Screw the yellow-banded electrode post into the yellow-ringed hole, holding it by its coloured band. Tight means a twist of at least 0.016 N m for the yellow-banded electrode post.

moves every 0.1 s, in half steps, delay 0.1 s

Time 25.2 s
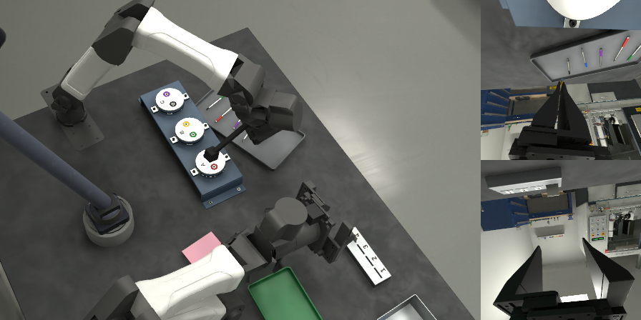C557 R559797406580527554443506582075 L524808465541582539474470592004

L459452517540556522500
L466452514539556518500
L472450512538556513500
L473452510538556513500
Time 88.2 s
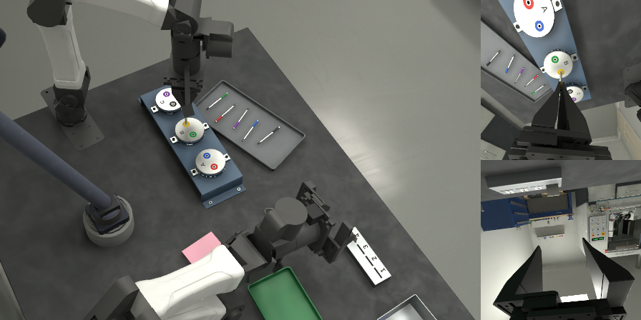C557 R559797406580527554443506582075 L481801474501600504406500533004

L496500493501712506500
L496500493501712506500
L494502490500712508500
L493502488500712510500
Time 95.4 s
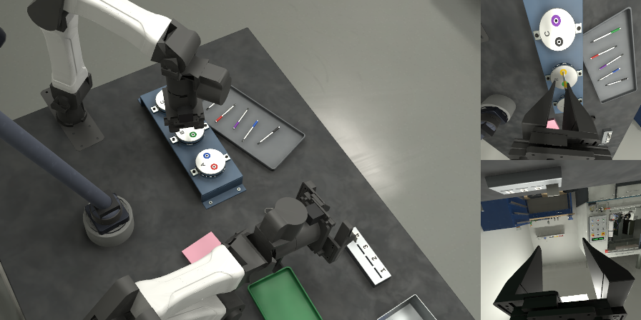C557 R559797406580527554443506582075 L482801473504600503599496512020

L482500498494290499500
L485500494494290501500
L488498491494290501500
L493498488494292499500
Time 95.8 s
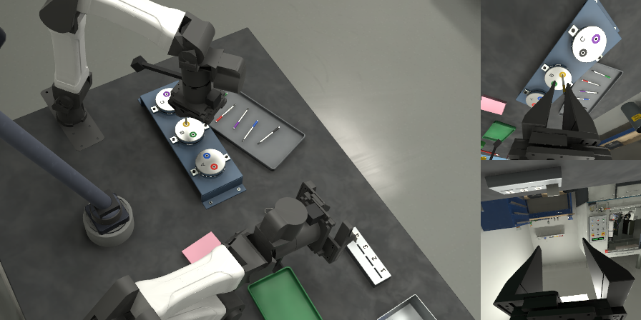C557 R559797406580527554443506582075 L481801475503600503558495582020

L497498487494292499500
L499498485493292496500
L501498486493292496500
L499496487493292494500
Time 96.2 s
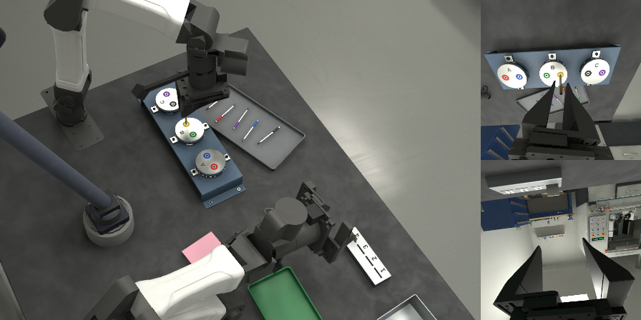C557 R559797406580527554443506582075 L481802475502600503478497598020

L497494489493292494500
L501492488494292492500
L504494491494292492500
L506496493493300494500
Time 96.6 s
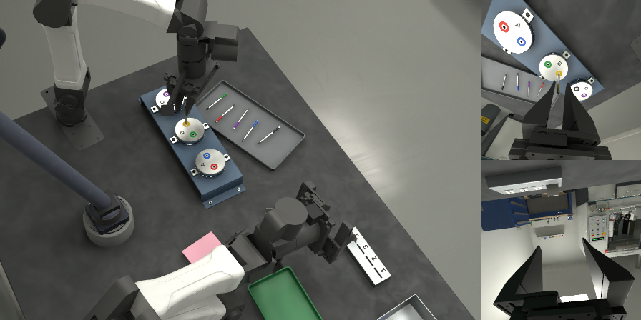C557 R559797406580527554443506582075 L480801474502600503414500550020

L507498496495336497500
hold
hold
hold
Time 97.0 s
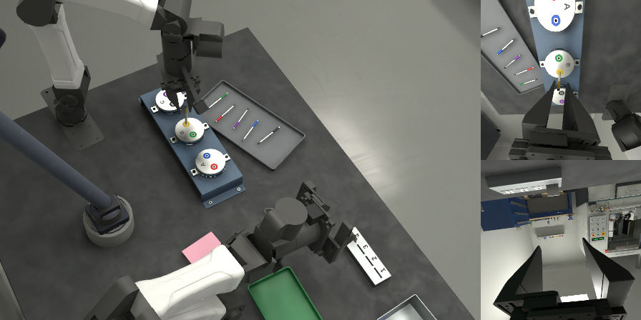C557 R559797406580527554443506582075 L480801473502600503401503486020

hold
hold
L490500498500538502480
L490500498499586504500
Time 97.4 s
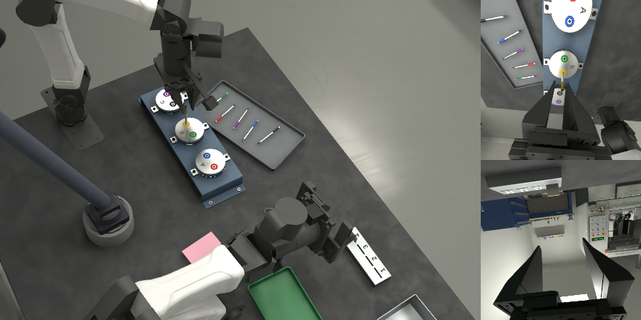C557 R559797406580527554443506582075 L482801473502600503404503474020

L494500499501632502500
L497500497501668504500
L497500497502690507500
L497500497501702506500
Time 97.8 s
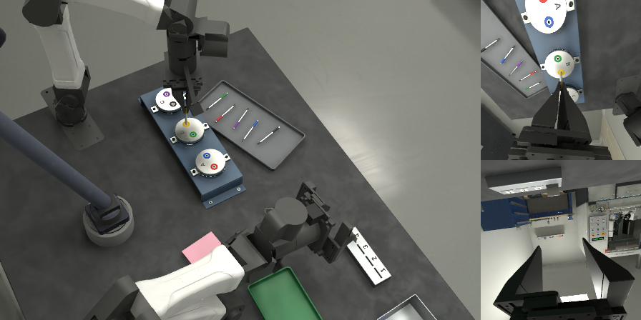C557 R559797406580527554443506582075 L481801474502600504401501515004

L497500495501708506500
L495500495501712506500
L496502493501712506500
L494502490500712508500
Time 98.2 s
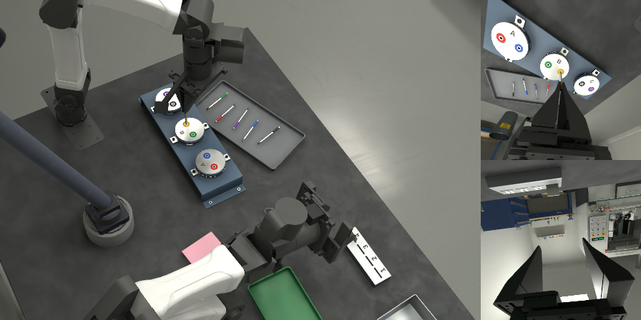C557 R559797406580527554443506582075 L481801474503600505442498581004

L492502490500710510500
L491502487501710515500
L489502487502710517500
L486504488504708517500
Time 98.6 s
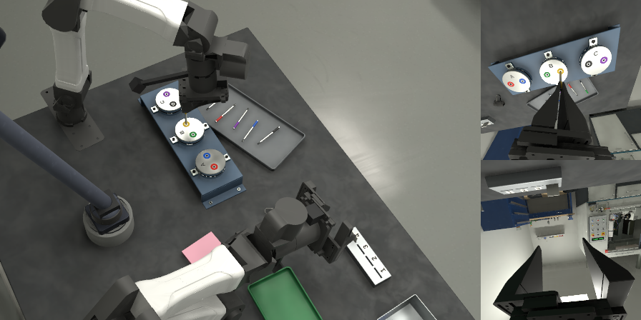C557 R559797406580527554443506582075 L482801475507600505522494597004

L484504488504708517500
L482504489506708518500
L480504491504708517500
L480504491506708518500
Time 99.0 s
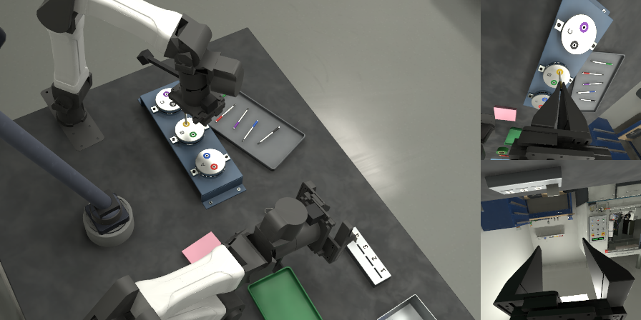C557 R559797406580527554443506582075 L483800474507600504587492549004

L477506492506708518500
L477506494508700518500
L474506496506662516500
L474506496507608514516
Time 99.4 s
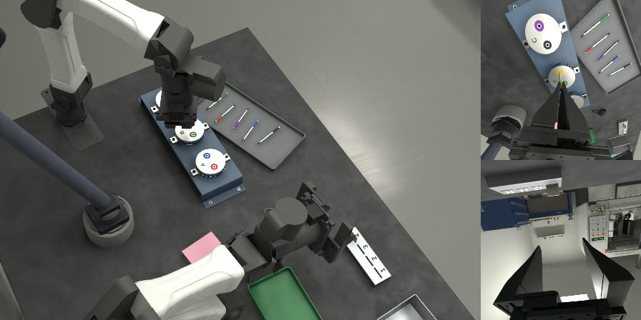C557 R559797406580527554443506582075 L484800474507600502595494470004

L476506498503528513500
L478506499500452510500
L484504496497390503500
L486504497495346503500
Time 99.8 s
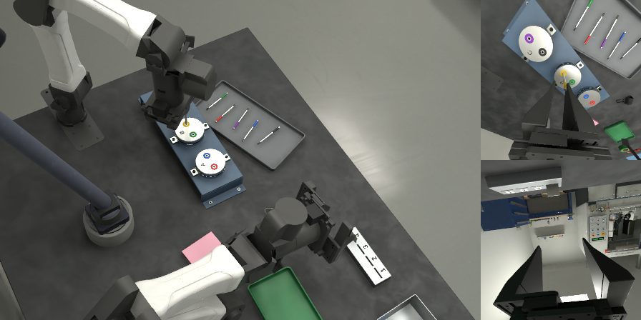C557 R559797406580527554443506582075 L482801474505600502586497448020

L486504499495318503500
L484500498494304501500
L484498498494296499500
L484498500494292499500
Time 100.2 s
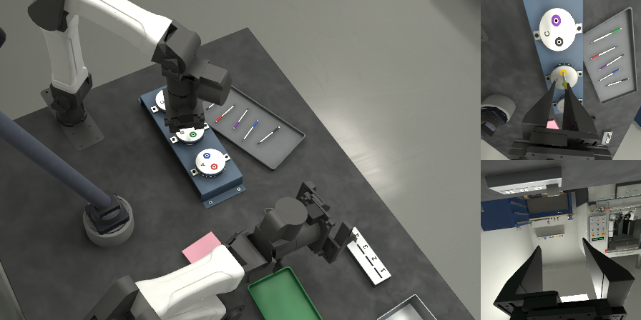C557 R559797406580527554443506582075 L482801473504600503599496512020

L482498498494290499500
L485498494494290501500
L486500490494292501500
L493498488494292499500
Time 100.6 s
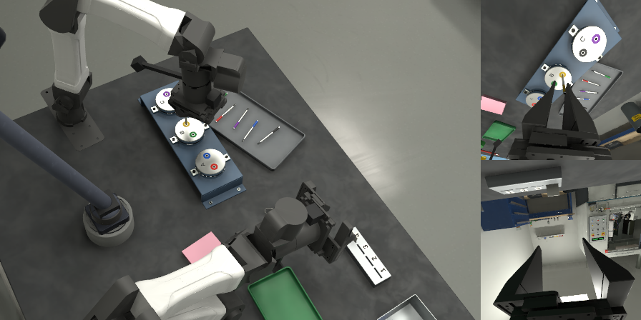C557 R559797406580527554443506582075 L481801475503600503558496582020

L497500487494292499500
L501498486495292497500
L501498486493292496500
L499498487493292496500
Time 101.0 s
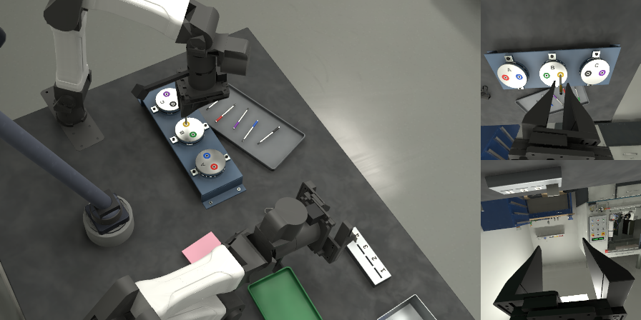C557 R559797406580527554443506582075 L481802475502600503478497598020

L495496488493294494500
L500494490494294492500
L504492491494292492500
L506494493494300492500
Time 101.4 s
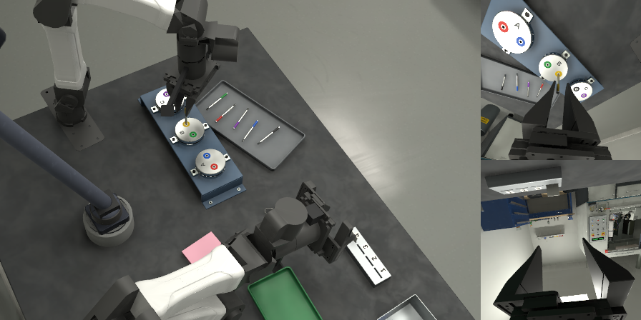C557 R559797406580527554443506582075 L479802474502600503414500551020

L507496496495336495500
L508498500495380497500
hold
hold
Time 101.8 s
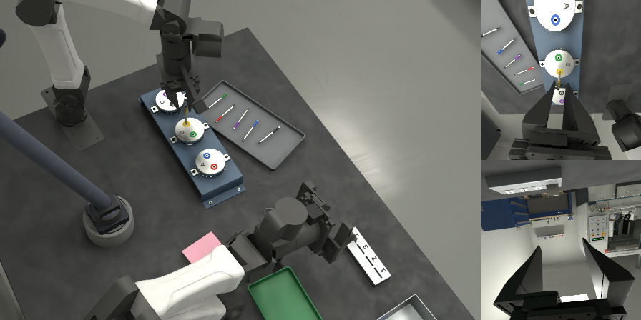C557 R559797406580527554443506582075 L480801473503600503401503486020

hold
hold
L495498497500538502480
L493498496499586504500
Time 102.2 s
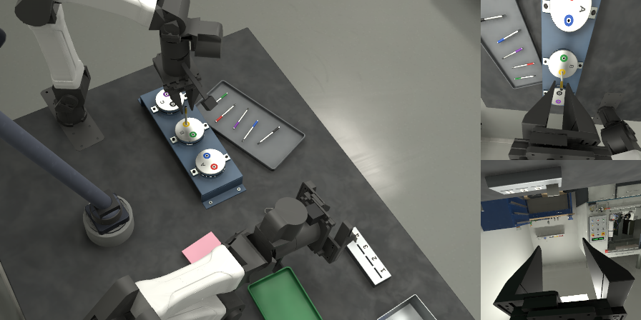C557 R559797406580527554443506582075 L481801474502600503404503473020

L493498496501634504500
L497498497502670507500
L497498495502690507500
L495498495501702506500
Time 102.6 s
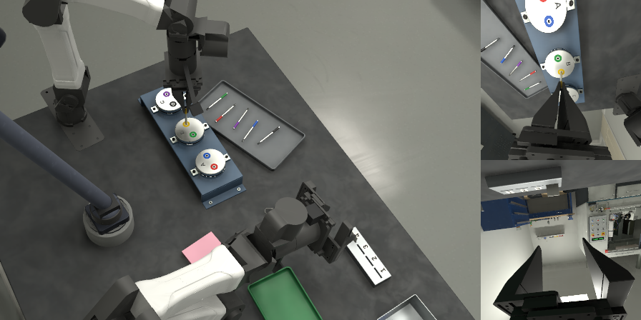C557 R559797406580527554443506582075 L481801474502600504401501515004

L495498495501708506500
L494500492501710506500
L494500490498712508500
L492500490500712510500
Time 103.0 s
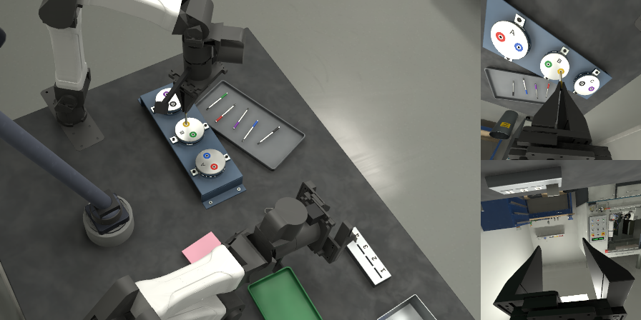C557 R559797406580527554443506582075 L481801475503600505441497581004

L490500489499712512500
L489500487501712515500
L489502487502710517500
L486502488504710517500
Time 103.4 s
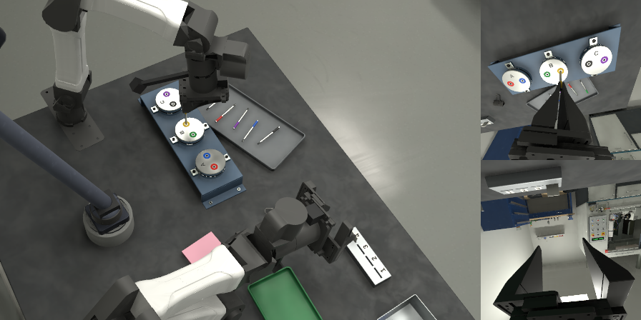C557 R559797406580527554443506582075 L482801475507600505521494598004

L482502488505708520500
L480504489506708518500
L478504490506708518500
L477504492506708518500
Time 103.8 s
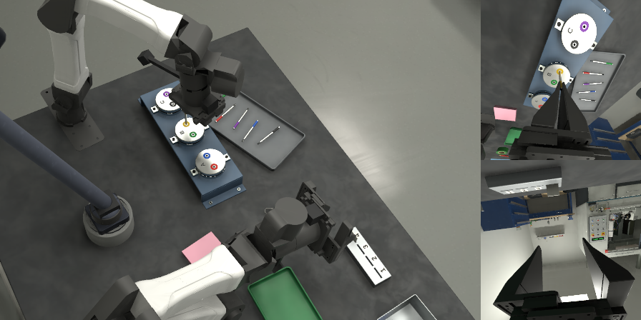C557 R559797406580527554443506582075 L483801474507600504587492549004

L477504494506708518500
L476504496508700518500
L474504498508662516500
L476504498507608514516
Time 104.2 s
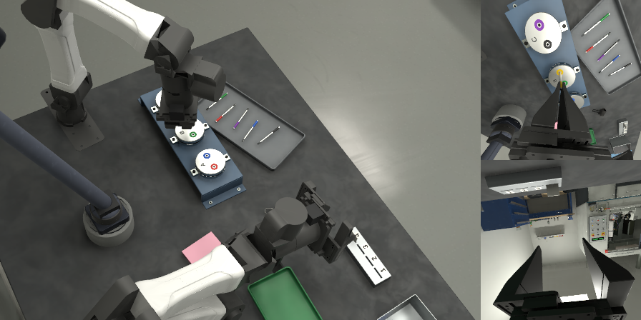C557 R559797406580527554443506582075 L483801473507600501595494470004

L475504500505528512500
L478504499502450509500
L486502499497390503500
L488502499497346503500
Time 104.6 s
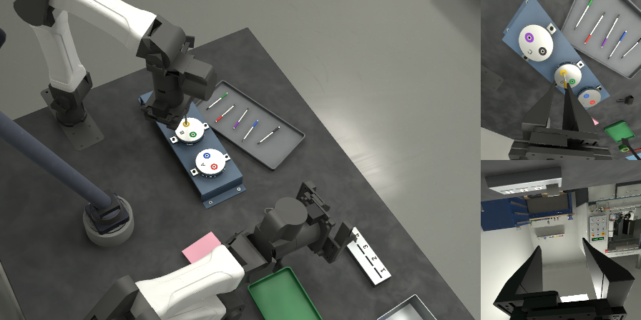C557 R559797406580527554443506582075 L482801473505600502584497446020

L488502499496318501500
L485502501496304501500
L484500500494296499500
L484500500494292499500
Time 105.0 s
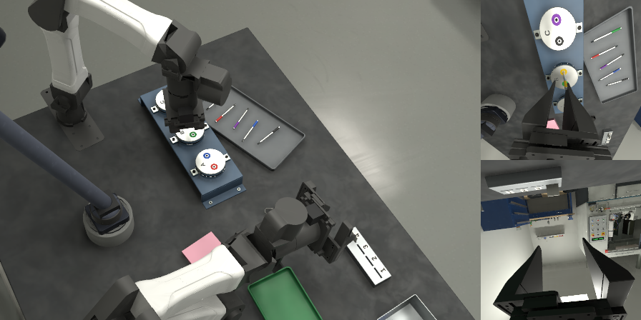C557 R559797406580527554443506582075 L482801473504600502599496512020

L482500498494290499500
L483500494494290501500
L485498492494290501500
L490498489494292499500
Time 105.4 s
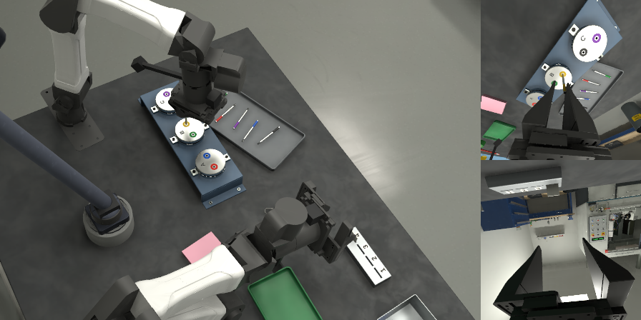C557 R559797406580527554443506582075 L481801475504600503558496582020

L497498487494292499500
L501498486495292497500
L502498484495292497500
L501496488493292496500
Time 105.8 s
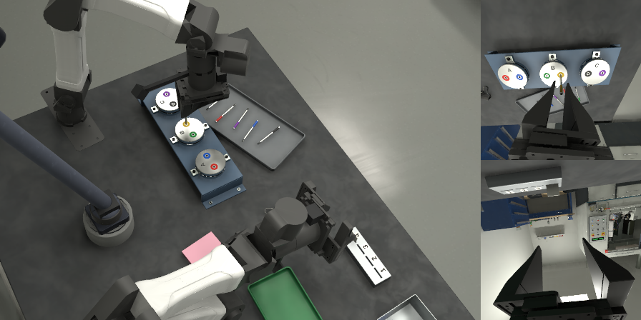C557 R559797406580527554443506582075 L481802475502600503478497598020

L497496489493292494500
L498494489493292494500
L502494490494292492500
L506496493493300494500
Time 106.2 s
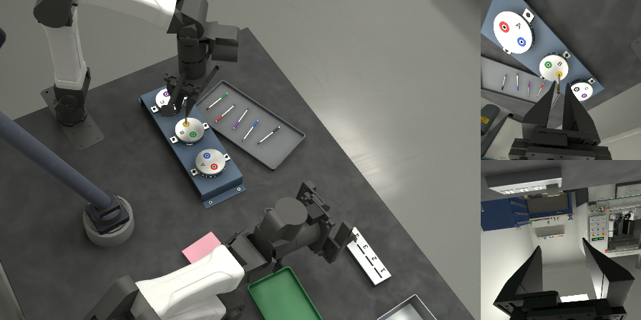C557 R559797406580527554443506582075 L480802474502600503414500550020

L507498496495336495500
L508498500
hold
hold
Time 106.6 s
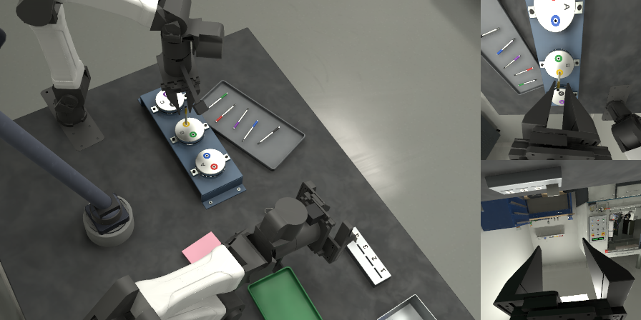C557 R559797406580527554443506582075 L480801473503600503401503485020

hold
L494500499498486501500
L492500498498500501480
L492500498500540502500
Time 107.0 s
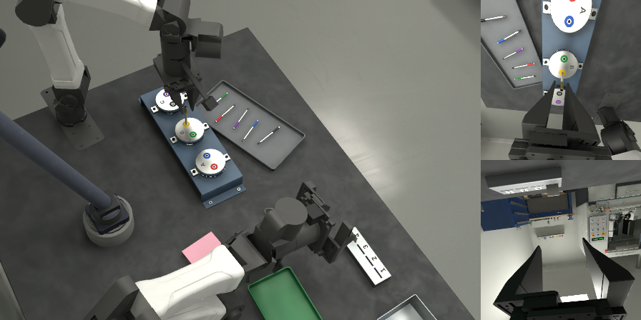C557 R559797406580527554443506582075 L482801473502600503404503473019

L492500498499588504500
L497500497501634502500
L497500497503668505500
L497500497502690507500
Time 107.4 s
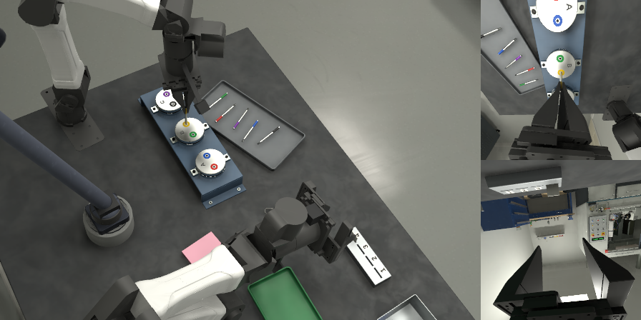C557 R559797406580527554443506582075 L481801473502600503400502498004

L495500497501700506500
L495500495501708506500
L496500493501710506500
L494500490501712506500
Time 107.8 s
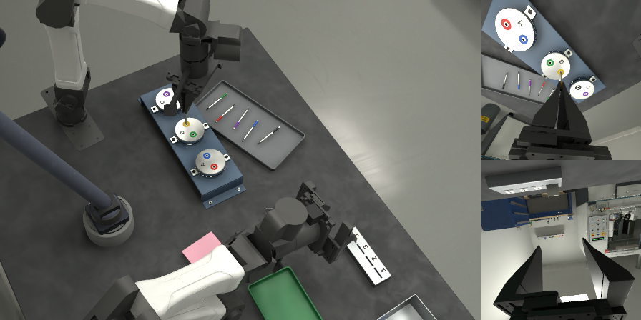C557 R559797406580527554443506582075 L481801474502600504426498567004

L492500490500712510500
L493500488499712512500
L491500487501710515500
L489502487500710516500
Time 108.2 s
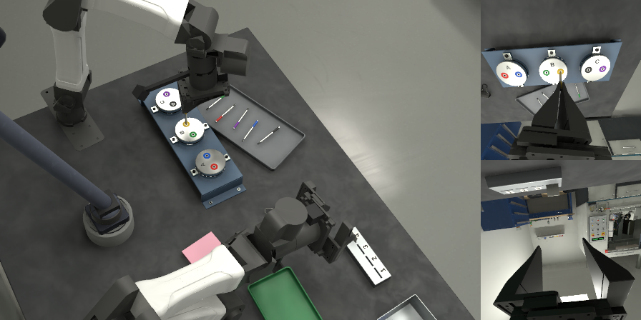C557 R559797406580527554443506582075 L482801475505600506501494600004

L487502487502708517500
L485502486502708517500
L480502487504708517500
L480502489504708517500
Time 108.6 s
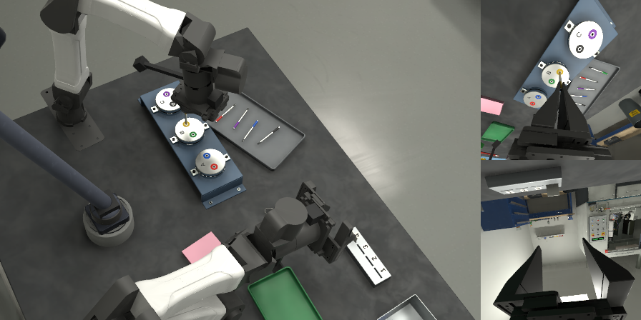C557 R559797406580527554443506582075 L483801475506600505575492566004

L478502489504708517500
L478504490506708518500
L477504492506700518500
L475504492506662516500
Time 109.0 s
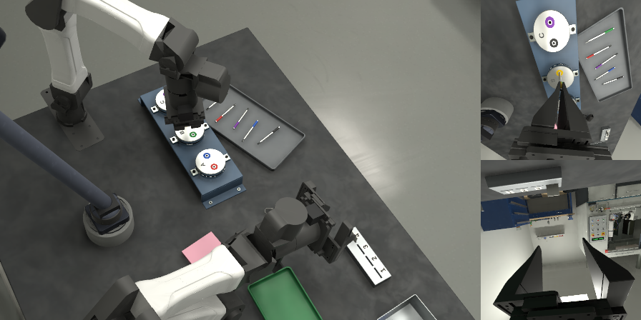C557 R559797406580527554443506582075 L483801474507600503600493499004

L475504494504608515516
L476504496503528513500
L478504497500450510500
L484504496497390503500
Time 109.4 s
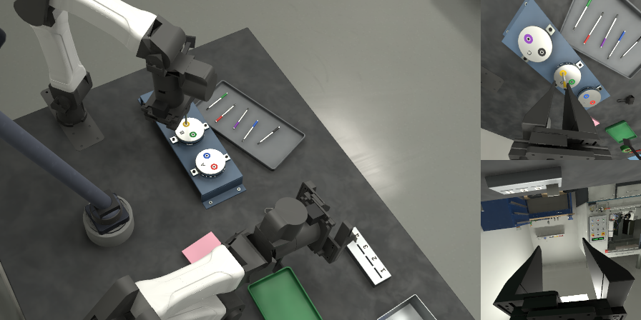C557 R559797406580527554443506582075 L482801473505600503583498444020

L489504495495346503500
L488502497494318501500
L486500499494304499500
L486498499494296499500
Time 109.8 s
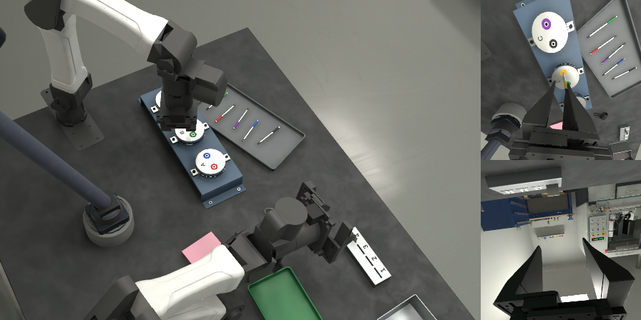C557 R559797406580527554443506582075 L482801473503600503600497493020

L486498499494292499500
L484500496494292499500
L485500492494292499500
L488500489494292499500
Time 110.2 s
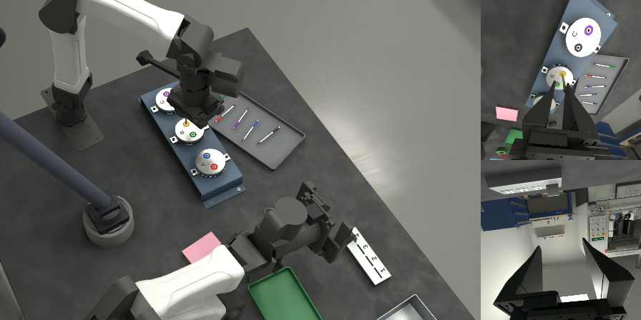C557 R559797406580527554443506582075 L482801474503600503573496568020

L493500488493292496500
L497498487493292496500
L501498486493292496500
L501496486493294494500
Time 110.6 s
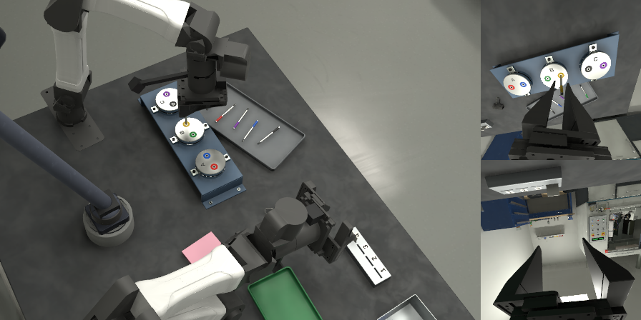C557 R559797406580527554443506582075 L481801475502600503499497600020

L497496487493294494500
L497494487493294494500
L501492488494292492500
L504494491494292492500
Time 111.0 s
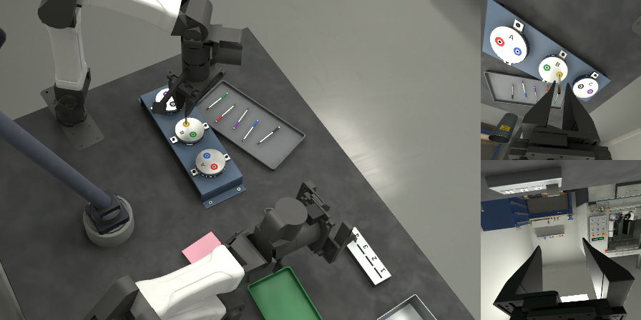C557 R559797406580527554443506582075 L480802474502600503426499567020

L506496493493298494500
L507498496495336495500
L508498500495380497500
hold
